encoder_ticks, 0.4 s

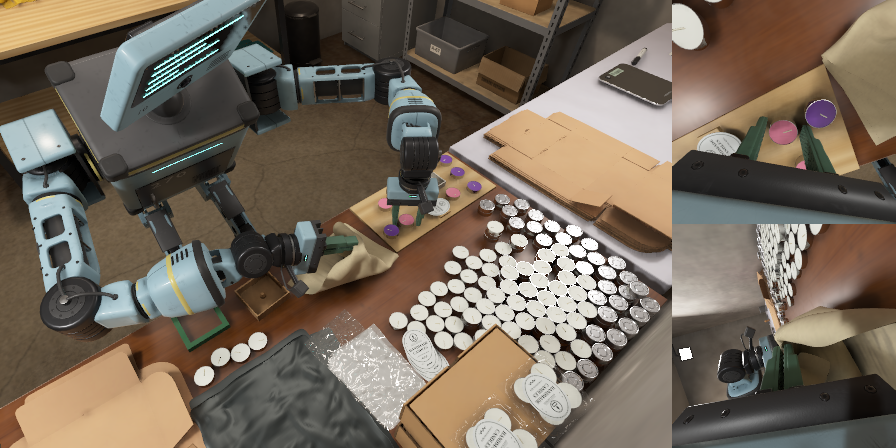R joints 116 15 -84 95 -120 20 -70, 569 176 107, 29 92 -25, -8 -24 -97, 3. L joints 132 61 -90 98 92 -93 -2, 544 370 25, -1 0 -100, -63 -77 1, 46. Torso joints 220. Base. Camera 988 -159 789, -53 38 -76, 60 80 -2
3370,2223,1097,3133,680,2273,1249,3,3546,2747,1021,3167,3099,990,2020,46,220,0,0,2048

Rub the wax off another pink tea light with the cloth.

3370,2223,1097,3133,680,2273,1249,4,3545,2747,1022,3167,3099,990,2020,32,220,0,0,2048
